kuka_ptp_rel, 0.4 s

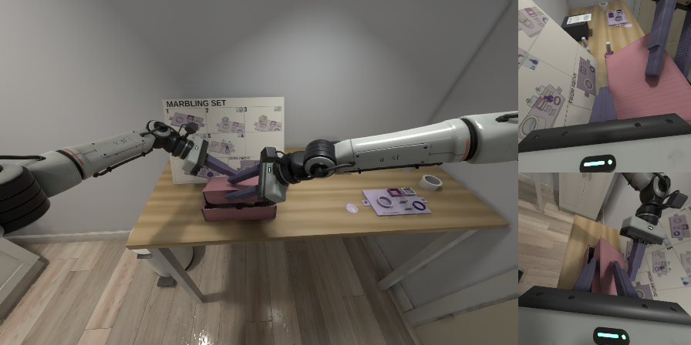R joints 101 34 -117 107 -90 14 -18, 503 47 116, 29 75 -59, 94 -13 30, 40. L joints 82 24 -96 48 -38 63 -83, 618 50 68, 2 -77 -64, -100 -2 -1, 0. Torso joints 263. Base. Head -4 42. Camera 153 -6 489, 74 -5 -67, -7 -100 0

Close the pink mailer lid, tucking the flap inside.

R: PTP_REL {A1 -8.06, A2 3.44, A3 7.12, A4 4.57, A5 -28.92, A6 4.55, A7 17.33}
R: GRIP(39.5)
L: PTP_REL {A1 0.26, A2 0.20, A3 0.00, A4 0.35, A5 -0.01, A6 0.02, A7 0.26}
L: GRIP(0.3)
SET_torso({t1 -2.4})
